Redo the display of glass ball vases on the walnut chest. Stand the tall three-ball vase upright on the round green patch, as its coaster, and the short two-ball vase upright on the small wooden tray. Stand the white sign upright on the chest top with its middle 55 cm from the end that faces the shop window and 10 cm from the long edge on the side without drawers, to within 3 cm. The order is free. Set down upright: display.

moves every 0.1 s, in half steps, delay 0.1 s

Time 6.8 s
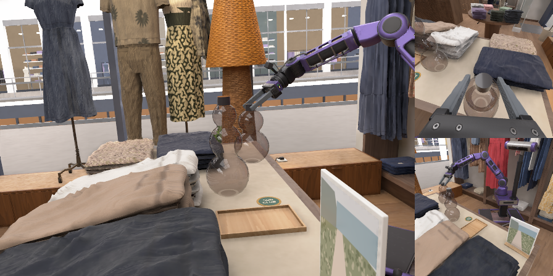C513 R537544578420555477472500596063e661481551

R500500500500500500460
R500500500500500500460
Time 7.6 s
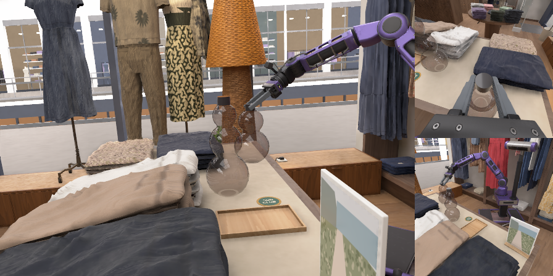C513 R537543578420555477472501596038e661481551

R500460500
R501476498
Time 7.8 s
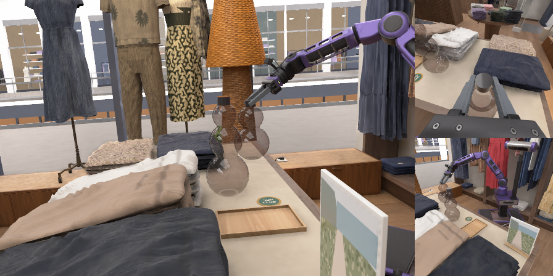C513 R537539578420556477472501596038e661480549

hold
hold
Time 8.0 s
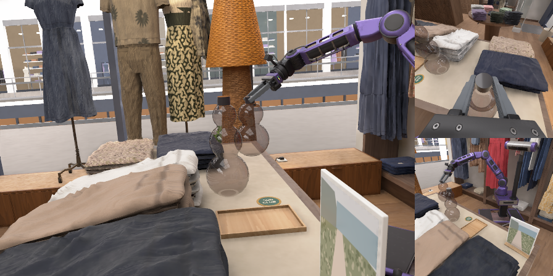C513 R537536578420555477472500596038e661479548

R505496481500496500500
R509496456500488500500
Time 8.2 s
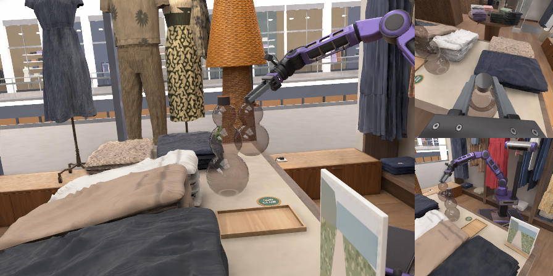C513 R537536578420555477472500596038e661479548

R515496424500480500500e516488493
R518498404499472502500
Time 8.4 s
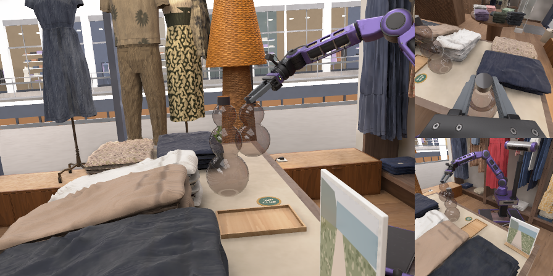C513 R538536574421555474469500595038e662478547

R522496389499466502500
R524496391500464500500
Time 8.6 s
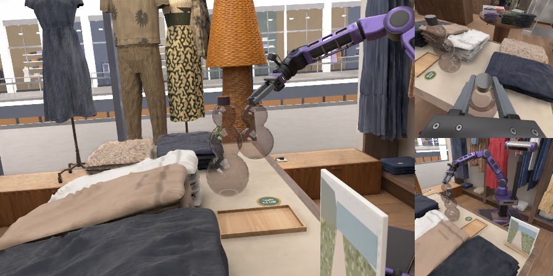C513 R540536563424555466459500591038e664477546

R525498389500462500500
R525498392499462502500
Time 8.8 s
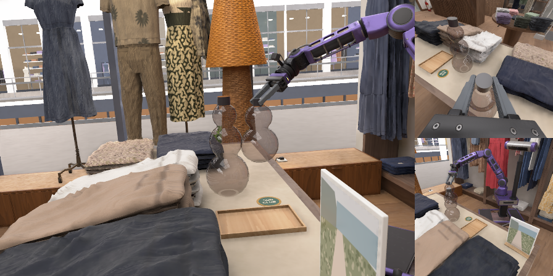C513 R542536551429555456447500585038e664475544

R523498395499462502500
R522498392500462500500
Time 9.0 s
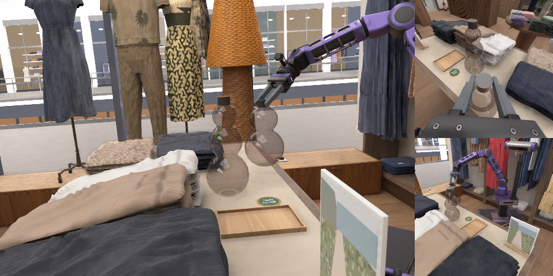C513 R545536539436555446436500577038e664475543

R519498390500464500500
R518496389500466503500
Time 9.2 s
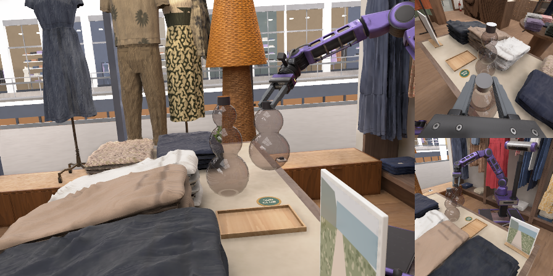C513 R548537528445555438425501567038e663474542

R512498389500472500500e484500487
R507496390500478500500
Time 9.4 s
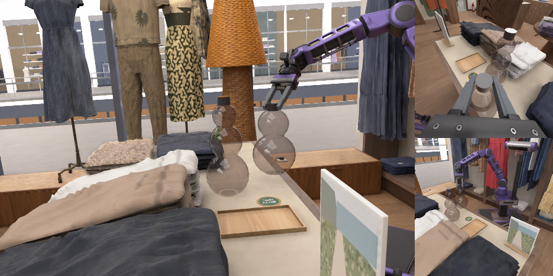C513 R549536515453555431417500556038e661474540

R498496391499488502500
R491498393
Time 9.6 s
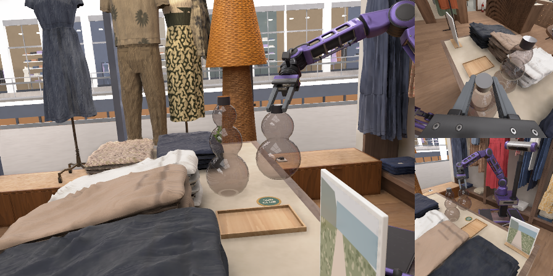C513 R550536503459555427413500549038e660474538

R483498391
R474498395
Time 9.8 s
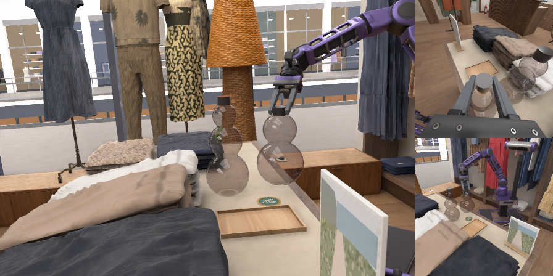C513 R549537491460555426412499547038e658473535

R467498401
R458496402
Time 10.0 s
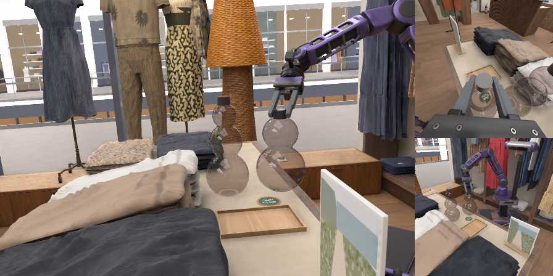C513 R547537479460555427412499547038e655472531

R446496408
R437496413e434530473
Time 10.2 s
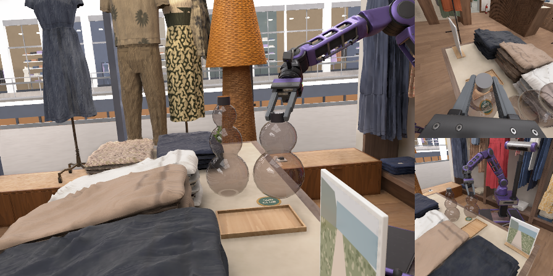C513 R542537468460555426412500547038e650474528

R427498421500500500500
R421498429e427536447
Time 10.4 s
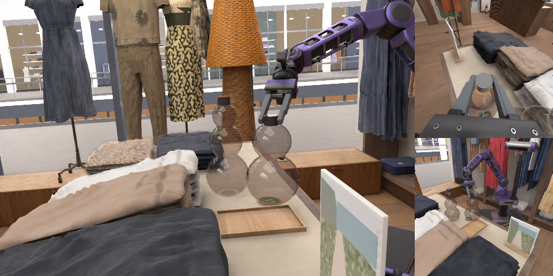C513 R536537458461555426412500547038e643477525

R424500441e435534437
R435502456e446536449
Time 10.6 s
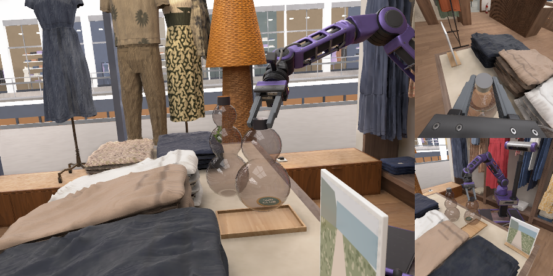C513 R527537450461555426412500547038e635481519

R456512478
R476522491
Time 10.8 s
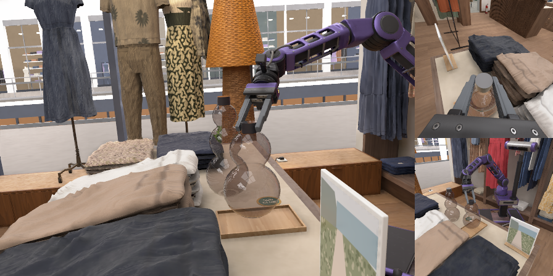C513 R520537444461555426412500547038e629485513

R492514501
R497504503
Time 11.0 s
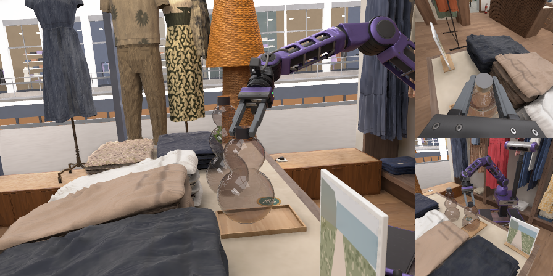C513 R518540443461555426412500547038e626487512

hold
hold
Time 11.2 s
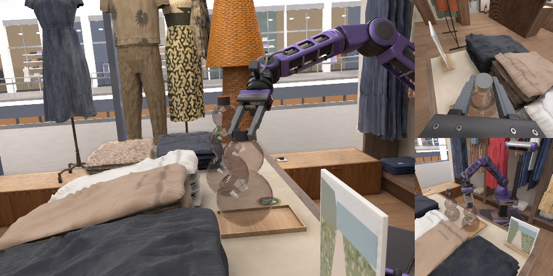C513 R517541443461555426412500547038e626488512

hold
R502500501
R499504502
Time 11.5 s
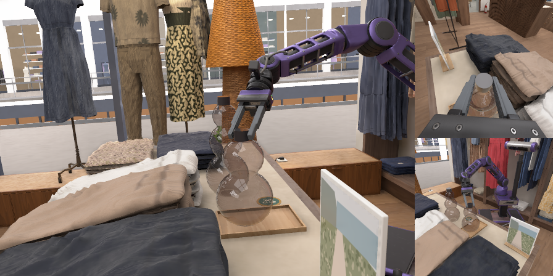C513 R517541443461555426412500547038e626488512

R499508502
R499506502
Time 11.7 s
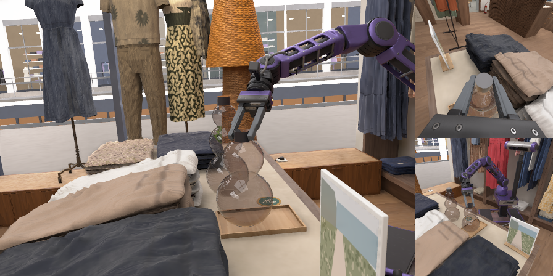C513 R517542443461555426412500547038e626488512

R500504500
R500506500
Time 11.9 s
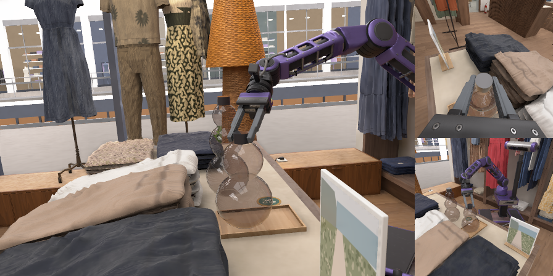C513 R517543443460555426412500547038e625489512

R500498500
hold
hold
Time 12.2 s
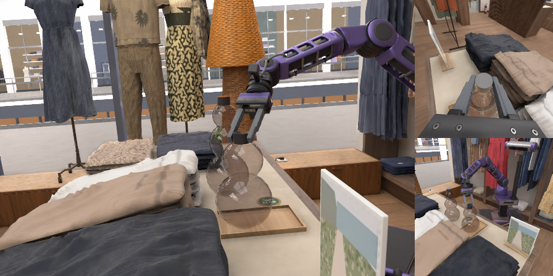C513 R517543443461555426412500547038e625489512

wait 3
R501500498500500500524
hold
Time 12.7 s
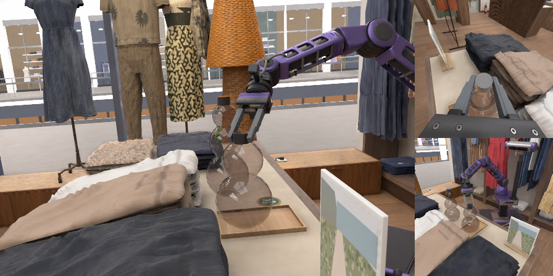C513 R517543443461555426412500547038e625489512

hold
hold
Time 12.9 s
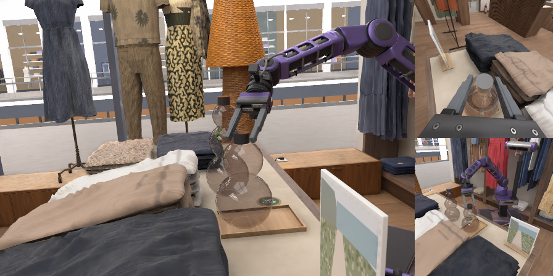C513 R517543443461555426412500547057e625489512

hold
hold
R505486509500500500518
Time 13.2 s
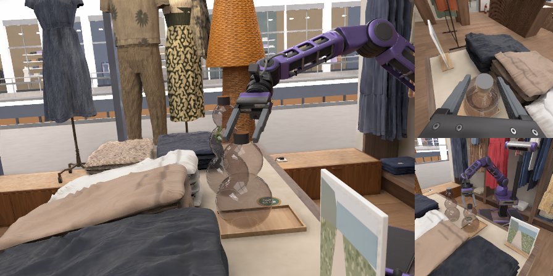C513 R517543443461555426412500547062e625489512

R509468520
R515446533500504500500
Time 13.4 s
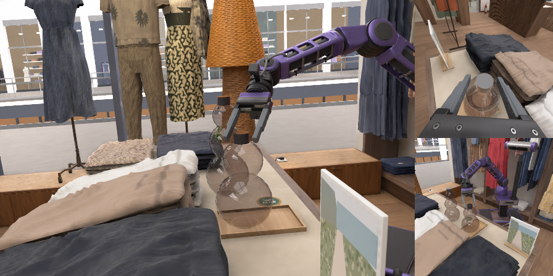C513 R517542443461555426412500547064e626488513

R516434541501506498500
R510428552501506498500
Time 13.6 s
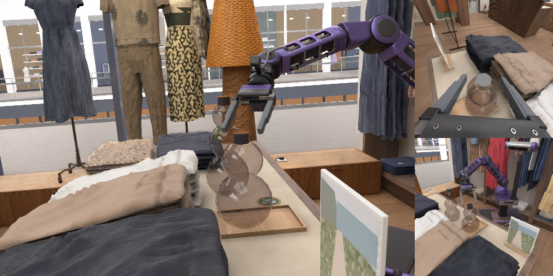C513 R519536447460555427412500548080e629485513

R498432563501508498500
R491440575500510500500
